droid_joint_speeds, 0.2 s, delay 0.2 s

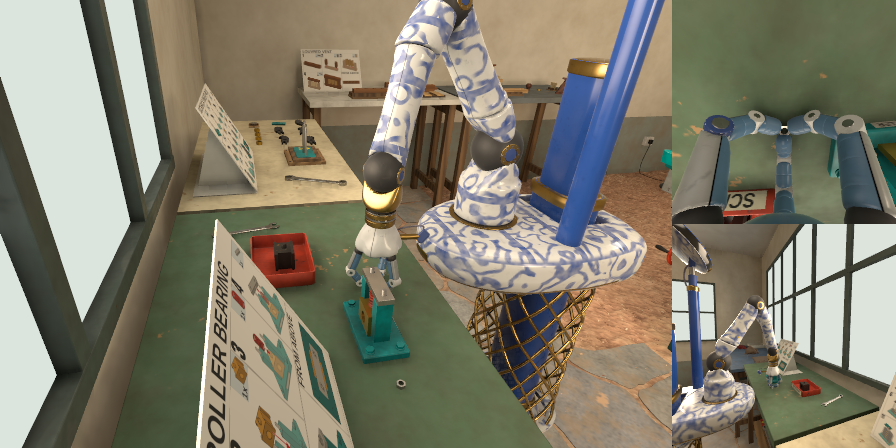R joints -2 27 24 131 -23 26 -9, 374 136 0, -1 1 -100, 60 80 0, 10, tips 0 -12 133, 11 6 133, -11 7 133. Torso joints 531. Base. Camera 624 802 508, -21 -86 -46, -97 22 2

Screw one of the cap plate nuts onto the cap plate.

[0.07, -0.10, 0.09, -0.01, 0.08, 0.10, -0.07, 1.00, 0.000, 0.000, 0.000, 0.000, 0.000, 0.000, 0.000, 0.000, 0.000, 0.000, 0.000, 0.000, 0.00]
